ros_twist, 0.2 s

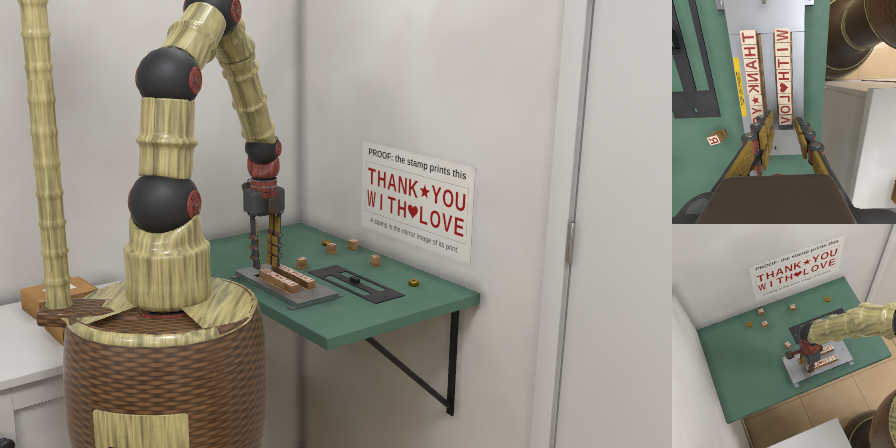R 518 -108 61, 0 0 -100, -66 75 0, 34. Camera -1448 -416 723, 96 7 -28, 7 -100 1

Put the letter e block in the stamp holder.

twist: {linear: {x: 0.065, y: -0.111, z: 0.052}, angular: {x: -0.01, y: -0.01, z: 0.59}}
gripper: {position: 0.034}
